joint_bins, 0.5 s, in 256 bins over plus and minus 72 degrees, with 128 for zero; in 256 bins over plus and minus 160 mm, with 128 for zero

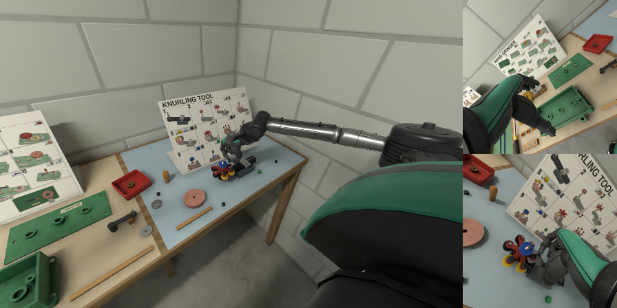R joints 52 81 -58 105 65 -48 27, 505 -382 940, 0 0 -100, 100 6 0, 1, tips 18 34 107, 19 56 108, 7 44 65, -10 42 57, -21 41 52. L joints 39 61 -14 130 58 -97 41, 439 264 1102, 0 0 -100, -100 0 0, 96, tips 15 12 123, 21 -106 124, 4 -106 125, -13 -107 122, -28 -104 102. Torso joints 300. Base. Head -38 34. Camera 101 -54 1369, 61 -50 -61, -61 -79 4

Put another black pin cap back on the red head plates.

126 126 127 125 126 131 128 0 128 128 128 128 128 128 128 128 128 128 128 128 128 128 128 128 128 128 128 128 128 128 255 128 128 128 128 128 128 128 128 128 128 128 128 128 128 128 128 128 128 128 128 128
